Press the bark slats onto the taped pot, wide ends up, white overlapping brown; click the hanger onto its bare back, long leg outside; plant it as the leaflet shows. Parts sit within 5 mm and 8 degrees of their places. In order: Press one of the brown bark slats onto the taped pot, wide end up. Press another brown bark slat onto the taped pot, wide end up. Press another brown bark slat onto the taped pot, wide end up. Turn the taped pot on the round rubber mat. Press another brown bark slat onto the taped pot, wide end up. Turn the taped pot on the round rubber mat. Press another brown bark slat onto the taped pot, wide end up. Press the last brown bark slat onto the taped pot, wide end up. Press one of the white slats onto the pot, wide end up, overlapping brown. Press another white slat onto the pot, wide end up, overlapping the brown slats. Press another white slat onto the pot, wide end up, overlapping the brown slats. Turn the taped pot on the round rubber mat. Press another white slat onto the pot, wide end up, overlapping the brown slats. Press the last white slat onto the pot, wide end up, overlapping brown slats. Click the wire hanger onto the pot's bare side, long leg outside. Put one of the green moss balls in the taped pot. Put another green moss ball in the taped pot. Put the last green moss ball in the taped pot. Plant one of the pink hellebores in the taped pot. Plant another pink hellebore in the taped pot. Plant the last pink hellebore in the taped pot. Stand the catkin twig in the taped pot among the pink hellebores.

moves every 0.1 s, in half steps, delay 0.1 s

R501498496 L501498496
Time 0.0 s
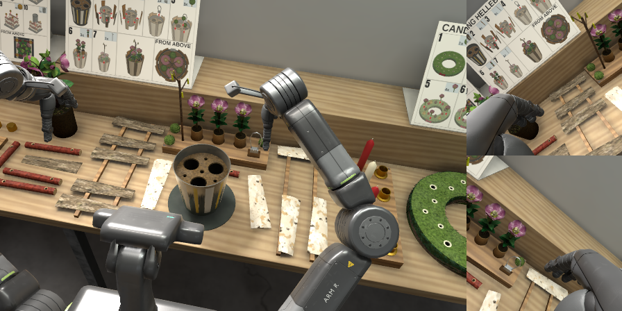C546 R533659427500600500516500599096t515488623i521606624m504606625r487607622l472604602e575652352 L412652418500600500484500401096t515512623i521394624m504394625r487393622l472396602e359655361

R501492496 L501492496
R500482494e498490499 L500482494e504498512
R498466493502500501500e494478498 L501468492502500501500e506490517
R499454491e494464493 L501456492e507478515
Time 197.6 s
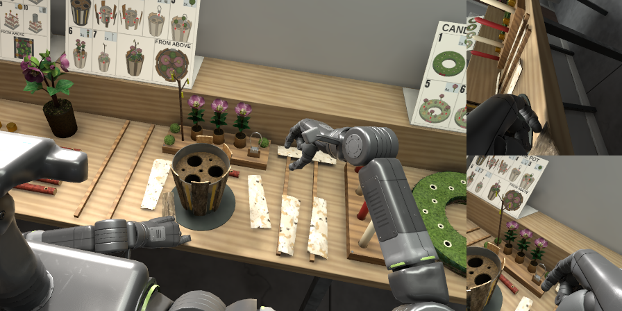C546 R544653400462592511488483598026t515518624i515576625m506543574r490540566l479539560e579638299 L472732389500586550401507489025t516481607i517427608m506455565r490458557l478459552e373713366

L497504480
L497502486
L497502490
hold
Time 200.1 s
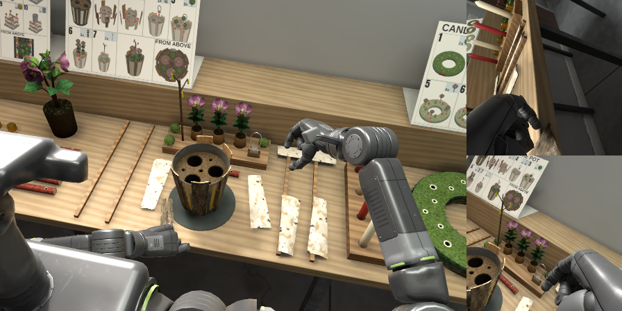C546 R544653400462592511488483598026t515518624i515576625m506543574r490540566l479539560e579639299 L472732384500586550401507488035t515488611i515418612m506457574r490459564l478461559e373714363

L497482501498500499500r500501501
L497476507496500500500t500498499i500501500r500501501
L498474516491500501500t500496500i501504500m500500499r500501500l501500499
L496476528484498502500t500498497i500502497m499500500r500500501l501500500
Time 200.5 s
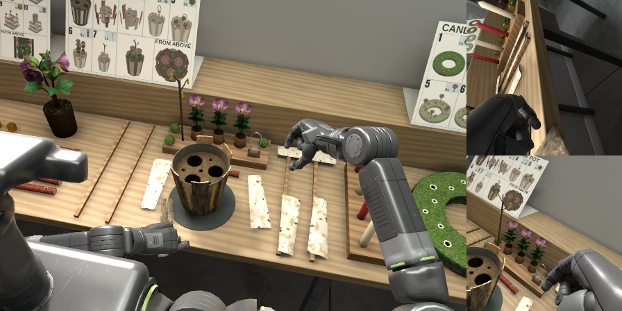C546 R544653400462592511488483598026t515518624i515576625m506543574r490540566l479539560e579639299 L472729385500587549401507488035t515487611i515418612m506457574r490460566l478461559e374714365

L492480544477498504500t500499500i500502499m500500499r500499500
L492482550475498503500t500496499i500504499m500500498r500499498l500500499
L492484550475498503500t500501500i500499500m501500500r501500500l500500501
L493486540478498502500t500498500i500502499r500500499l500500499
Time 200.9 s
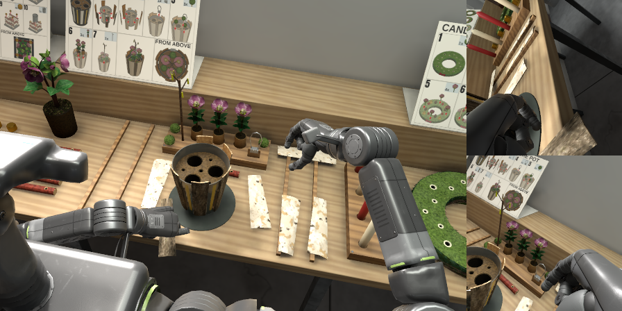C546 R544653400462592511488483598026t515518624i515576625m506543574r490540566l479539560e579638299 L471725392498593537401503487030t515485610i515422611m506457573r490459565l479461559e376709371

L496488528483500500500t500496499i500504498m500500497r500500498l500500498
L496494516489500500500t500493499i501507498l501500497
L497496507t500503500i500497500m500500501r500500502l500500501
Lt501504498i500495498r500500502
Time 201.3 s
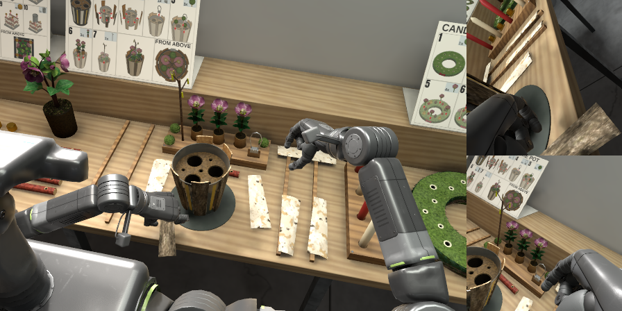C546 R544653400462592511488484598026t515518624i515576625m506543574r490540566l479539560e579639299 L470724397497597525401500486024t515480609i516426609m506456571r490459563l479461557e376706375

hold
Li500499498r500500501
L498500499
L498506499
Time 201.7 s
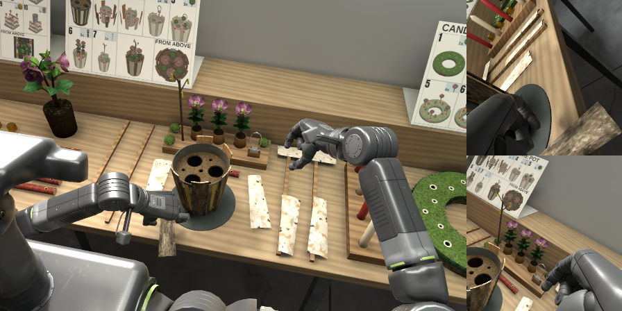C546 R544653400462592511488484598026t515518624i515576625m506543574r490540566l479539560e579639299 L470723398496597525401500486030t516484607i516422607m507457574r490459565l478461559e377706375

L498512499
L497522501
L496528500500502500500
L496530500
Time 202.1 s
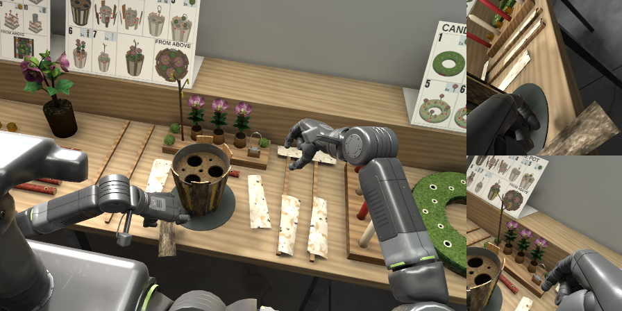C546 R544653400462592511488484598026t515518624i515576625m506543574r490540566l479539560e579639299 L470726398496597525401500486030t516484607i516422607m507457574r490460566l478461559e376707374

L497528501
L498524499
L498518499
L498512499
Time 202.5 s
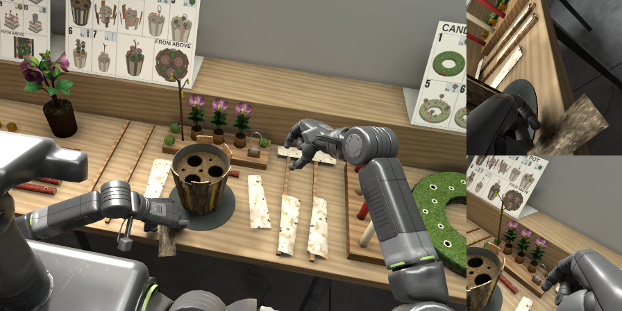C546 R544653400462592511488484598026t515518624i515576625m506543574r490540566l479539560e579639299 L470732398496597525401500487030t516484607i516422607m507457574r490460566l478461559e374708372

L500506500t500498499i500503500
L498504499t500499500i500501500
Lt500496499i501505499m500500499r500500499l501500499
L496506500t500493499i501508499m500500497r500500497l501500497
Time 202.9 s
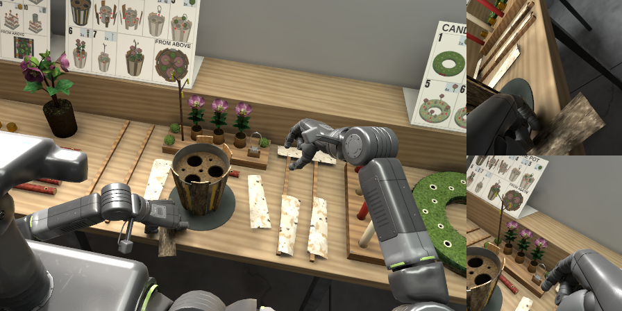C546 R544653400462592511488483598026t515518624i515576625m506543574r490540566l479539560e579638299 L470733398497597525401500487028t516483607i516423607m507457574r490460566l478461559e374709371

Lt500492498i501509498
Lt501492499i501507499m500500497r500500497
L498504499t500496499i500503500m500500497r500500497l500500498
L498502499t501498500i500502501m500500497l500500498
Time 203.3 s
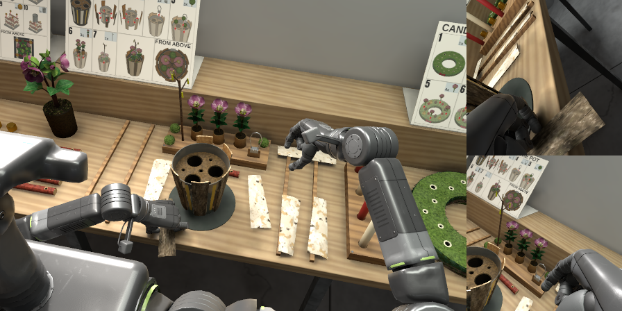C546 R544653400462592511488483598026t515518624i515576625m506543574r490540566l479539560e579639299 L470734398497597525401500487021t516479606i517428606m507457571r490460563l479461557e374709371

Lm500500497r500499498l500499498
L498500499
L498498499
Lt501497500i501504500
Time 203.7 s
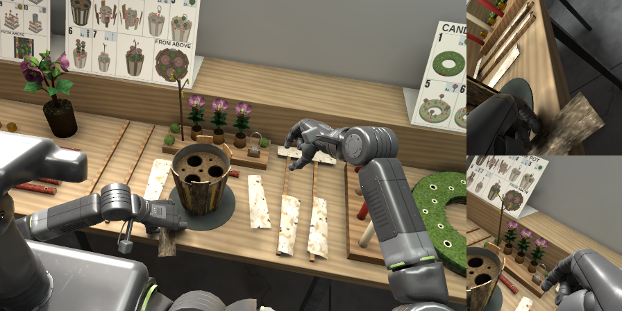C546 R544653400462592511488483598026t515518624i515576625m506543574r490540566l479539560e579639299 L470734398497597525401500487021t516479606i517428607m507456567r490459560l479460554e374709371

L498498499
L497496501
hold
L497496501t500495499i500504499
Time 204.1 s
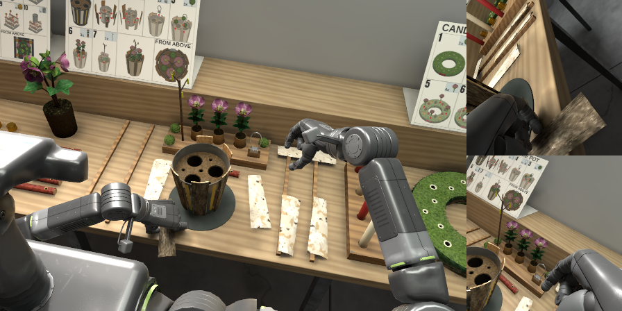C546 R544653400462592511489484598026t515518624i515576625m506543574r490540566l479539560e579639299 L470733398497597524401500487021t517479607i517429607m507456567r490459560l479460554e374709371

L498496499t500496499m500499499r499499498l500500499
L498492499
L498490499
L498482499m500500499
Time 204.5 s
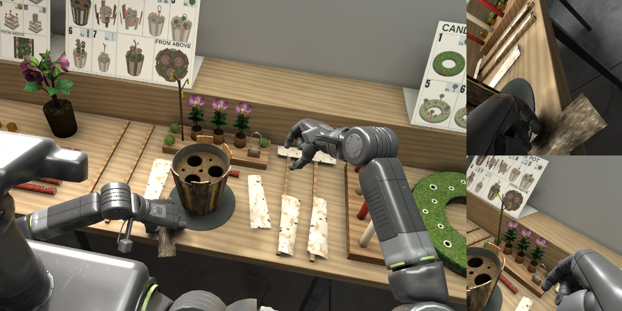C546 R544653400462592511488484598026t515518624i515576625m506543574r490540566l479539560e579639299 L470732398497597525401500487021t517479607i517429607m507456566r490458559l478460553e374708372

L498474499
L500466500
L498462499
L498466499
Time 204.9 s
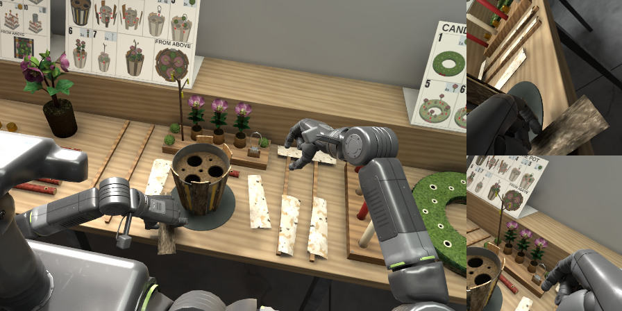C546 R544653400462592511488484598026t515518624i515576625m506543574r490540566l479539560e579639299 L470727398497597525401500487021t517479607i517429607m507456565r490458559l478460553e375707373

L497476501
L498488499
hold
hold
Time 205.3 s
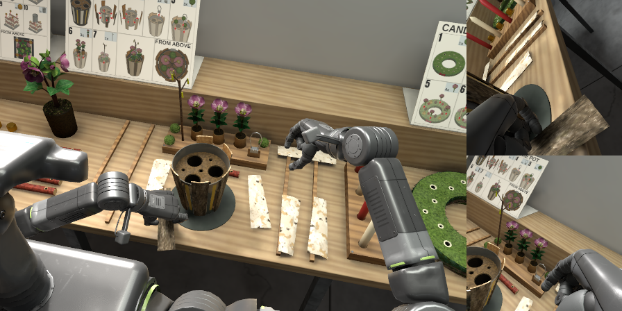C546 R544653400462592511488484598026t515518624i515576625m506543574r490540566l479539560e579638299 L470723398497597525401500487021t517479607i517429607m507456565r490458559l478460553e376706375

hold
L493492502496500494500
L487484501490498488500
L474474501483494478500
L467466502475492471500
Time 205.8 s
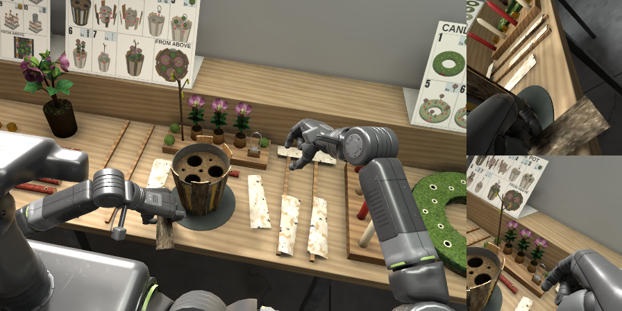C546 R544653400462592511488484598026t515518624i515576625m506543574r490540566l479539560e579639299 L469721398502598520401505486021t517479607i517429607m507456565r490458559l478460553e374706375

L457458507469490464500
L455452513463490462500
L454448519459490461500t499495499i501505499r500499499l500499499
L458448527456490464500t499494498i501505498m500500499r500499498
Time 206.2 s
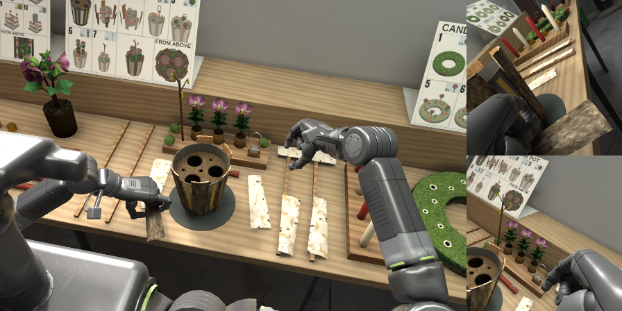C546 R543653400462592511488483598026t515518624i515576625m506543574r490540566l479539560e579639299 L461712399526597499406524476021t517479607i517429607m507456565r490458559l478460553e363706370

L460450538453490467500i501506497m500499498l500499498
L466452549451490471500t500493498i501507497
L473456558448490474500r500500499
L481462566447490476500t500496499i501504499
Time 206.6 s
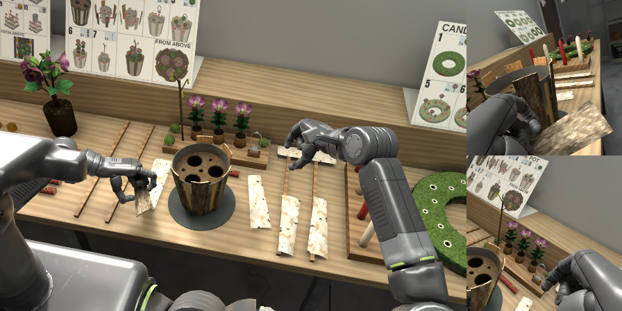C546 R544653400462592511488483598026t515518624i515576625m506543574r490540566l479539560e579639299 L455702406547583472415534459022t516478607i517429607m507455564r490457557l478458551e357705368

L493468570448488478500
L503476572447488482500m500501501r500500501l501500501
L512486571447486482500
L519496567448486480500
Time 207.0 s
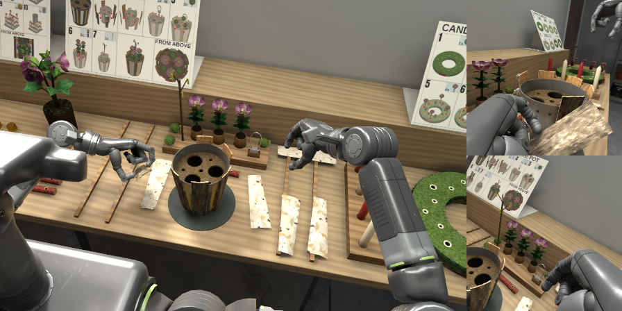C546 R544653400462592511489484598026t515518624i515576625m506543574r490540566l479539560e579639299 L455695419561560449424527441021t516478607i517429607m507455564r490458557l478458552e363704372

L527504564448486478500
L534508558449486476500
L538516551452486475500t500495499i500505498
L541522544454486476500t500494499i501506498m500499499r500500499
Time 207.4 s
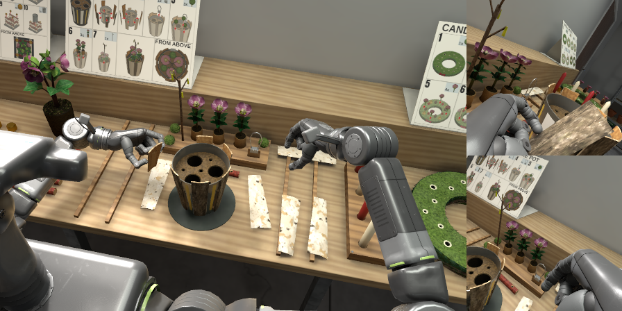C546 R544653400462592511489484598026t515518624i515576625m506543574r490540566l479539560e579639299 L461695431574528438433514427021t516478607i517429607m507456564r490457557l479458552e374704376

L543524533459486478500t500493498i501507497l500500499
L542526520467488481500t500492498i501508497
L534526506477492487500t500493498i501507497m500500499r500499499
L527524495488496493500t500496498i501504498
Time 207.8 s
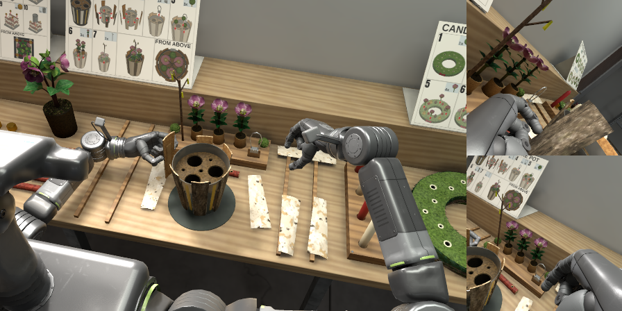C546 R544654400462592511488484598026t515518624i515576625m506543574r490540566l479539560e579639299 L470700438581500441441502419022t516478607i517429607m507455563r490458557l478458551e385706376

L516518491t500496499m500501500
L510512491m500501501r500501501l500500501
Li500504499m500500502
hold
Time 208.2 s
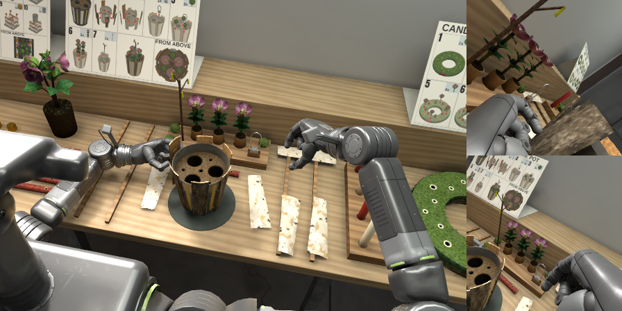C546 R544653400462592511488484598026t515518624i515576625m506543574r490540566l479539560e579639299 L474703437581497442442501419021t516479607i517429607m507456564r490457557l478458551e389708374

L498498499
hold
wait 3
L498496495
hold
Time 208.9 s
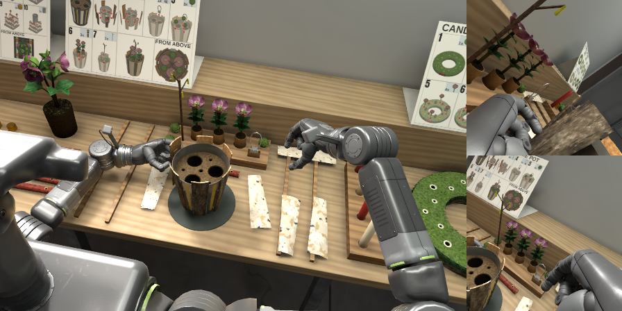C546 R544653400462592511488484598026t515518624i515576625m506543574r490540566l479539560e579639299 L474703437581497442442501419022t516479607i517429607m507455565r490458557l478458552e389708374

hold
hold
L501500498
L504502495
L508504490
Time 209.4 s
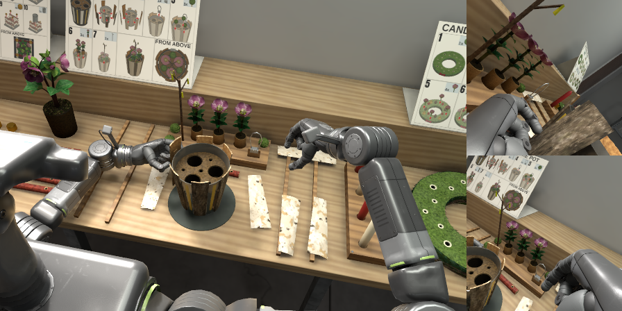C546 R544653400462592511488484598026t515518624i515576625m506543574r490540566l479539560e579639299 L474703436581497442442501419022t516479607i517429607m507455565r490458557l478458552e389708374

L511504487
L513504488
L512502490
L510500491501498498500
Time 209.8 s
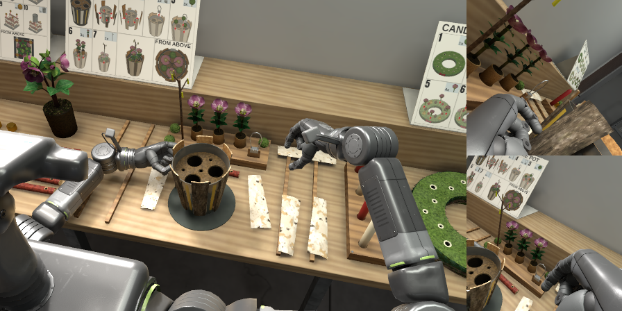C546 R544653400462592511488484598026t515518624i515576625m506543574r490540566l479539560e579639299 L477704434581497442442501419022t516479607i517429607m507455565r490458557l478458552e390709372

L507500492
L504500495500500500500
L501498496
L501498496499500497500
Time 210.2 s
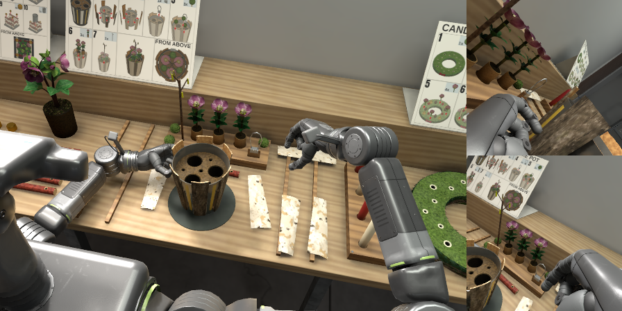C546 R544653400462592511488484598026t515518624i515576625m506543574r490540566l479539560e579639299 L479705433582496442442501418022t516479607i517429607m507455565r490458557l478458552e391710371

L501498498496500494500l501501501
L501498498495500492500t500495498i501505498
L499498497496500494500t500496499i501504499m500500499l501500500
L499498497498500495500t501495499
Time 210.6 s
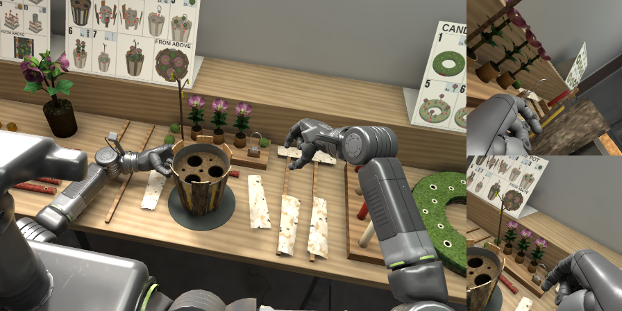C546 R544653400462592511488484598026t515518624i515576625m506543574r490540566l479539560e579639299 L479705433581493442442501418022t516479607i517429607m507455565r490458557l478459553e392710371

Lt501494498i501505498r500499499l500499499
Lt500496499i500504499
hold
Lm500500501r500500501
Lt500498499i500502499r500500501
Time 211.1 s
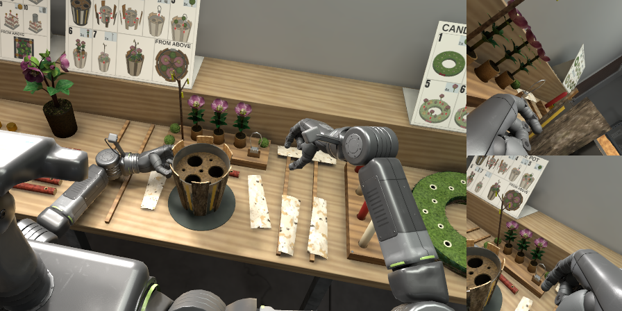C546 R544653400462592511489484598026t515518624i515576625m506543574r490540566l479539560e579639299 L479705433581490443442501418022t516479607i517429607m507455564r490457557l478458552e393710370

Lt501500500i501500500m500500499r500501500
L498496499m500500499r500500499
L496494499i500501500
L496490499
L496490499
Lt499499500
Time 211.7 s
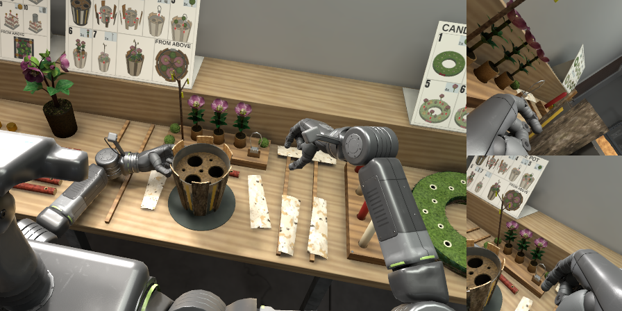C546 R544653400462592511488484598026t515518624i515576625m506543574r490540566l479539560e579639299 L479704433581490443442501418022t517479607i517428607m507455564r490457557l478458552e393710370

L498494499
L498496499
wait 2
Lt499505500i500495500
Lt499507500i500493500m500501505r500501502l501502502
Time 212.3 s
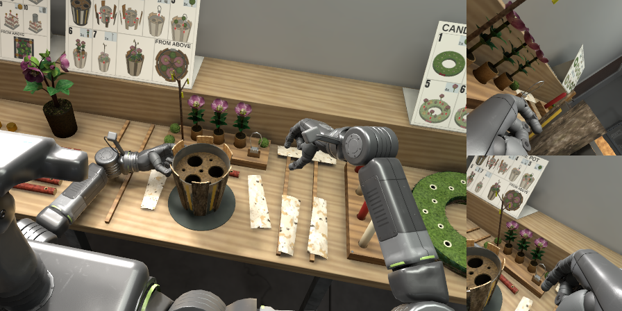C546 R544653400462592511488484598026t515518624i515576625m506543574r490540566l479539560e579639299 L479703433581490443442501418022t516479607i517429607m507455564r490457557l478458552e393710371

Lt500506500m500502507r500502506l500501503
Lt501502500i499497500m500502508l501502506
Lm500500506l500501505
Lr500500503l500500503
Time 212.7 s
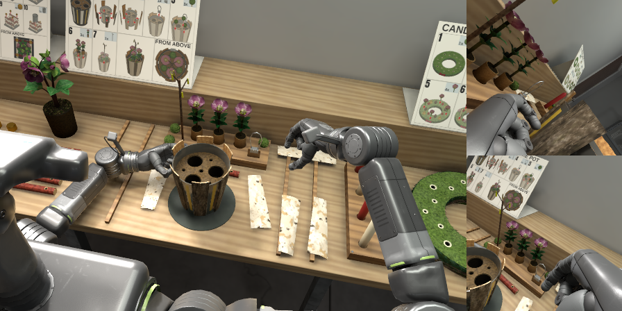C546 R544653400462592511488484598026t515518624i515576625m506543574r490540566l479539560e579639299 L479703433581490443442501418031t515485607i517422607m507457570r490459562l479460555e393710371

Ll500500502
Lr500500502
Lr500500502
Ll500500501
L493498502
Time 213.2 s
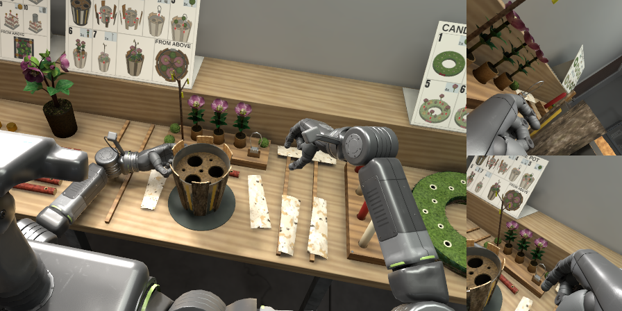C546 R544653400462592511488484598026t515518624i515576625m506543574r490540566l479539560e579639299 L479703433581490443442501418030t516485607i516422607m507456574r490459565l479461559e393710371

L490498505
L481496510
L472492517
L464488523504504501500t499505507i499496507
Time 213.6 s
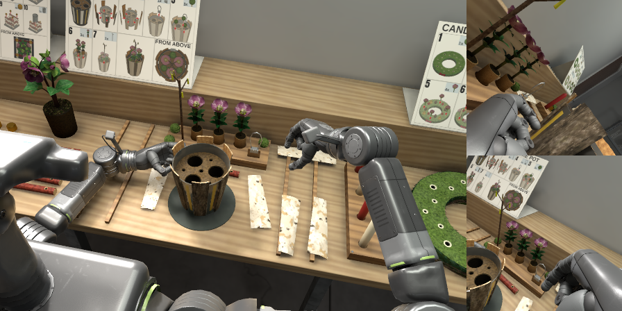C546 R544653400462592511488484598026t515518624i515576625m506543574r490540566l479539560e579639299 L477703435581490443442501418030t516485607i516422607m507456574r490459566l478461560e392710371

L458484525509508505500
L464482523518516509500i499495507
L473484515529522513500t500502502i500498503
L483484506539528517500
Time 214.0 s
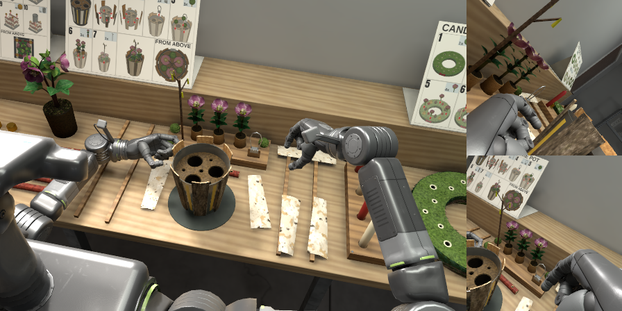C546 R543653400462592511488484598026t515518624i515576625m506543574r490540566l479539560e579639299 L469701439577499436436505423038t515490614i515417615m507456574r490459566l478460560e389705377

L487488499542532520500
L490490498545534522500
L493494497548532520500
L493498497549530519500
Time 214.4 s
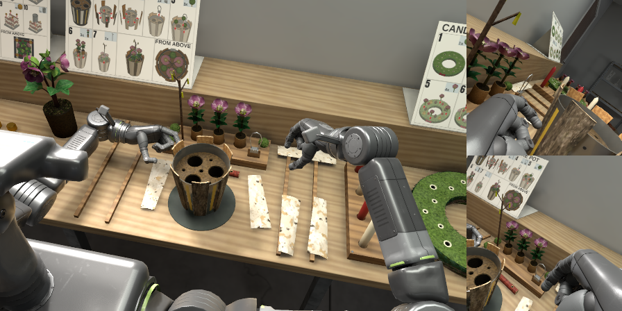C546 R544654401462592511489484598026t515518624i515576625m506543574r490540566l479539560e579639299 L467700439560529425420516442039t515490615i515416616m507456574r490459566l478460560e392691388

L491506496550528519500
L490510498550526519500
L490518498550526519500
L489524500550526521500
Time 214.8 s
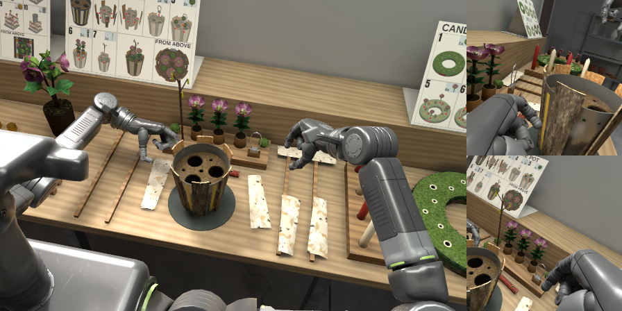C546 R544654400462592511488484598026t515518624i515576625m506543574r490540566l479539560e579639299 L464703439540561432408520465039t515490615i515416616m507456574r490459566l478460560e395680394

L487532501550526521500
L486536503550528521500e494488504
L484542502549530519500
L484544502547528518500
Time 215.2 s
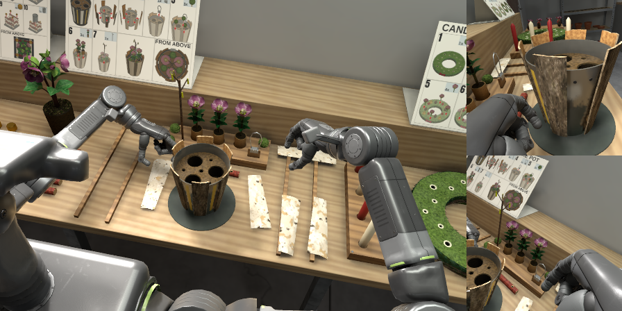C546 R544654400462592511488484598026t515518624i515576625m506543574r490540566l479539560e579639299 L461712441517586452401514490039t515490615i515416616m507456574r490459566l478460560e395677396

L482544502542526518500
L485536501533522515500
L489526500524516509500
L494516500513510505500
